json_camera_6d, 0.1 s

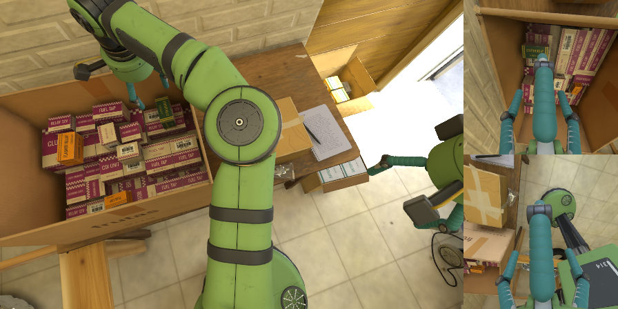R 283 54 374, -3 34 94, 90 42 -13, 102. L -204 -157 553, -6 25 97, 74 66 -13, 77. Camera 785, 3 -34 -94
{"right": {"position": [0.283, 0.054, 0.374], "rotation": [0.440, -0.841, 0.315, 0.898, 0.422, -0.126], "gripper": 0.102}, "left": {"position": [-0.204, -0.157, 0.553], "rotation": [0.674, -0.704, 0.223, 0.737, 0.664, -0.130], "gripper": 0.077}}

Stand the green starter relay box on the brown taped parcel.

{"right": {"position": [0.283, 0.054, 0.374], "rotation": [0.440, -0.841, 0.316, 0.898, 0.422, -0.127], "gripper": 0.102}, "left": {"position": [-0.206, -0.147, 0.616], "rotation": [0.674, -0.706, 0.219, 0.737, 0.665, -0.122], "gripper": 0.077}}
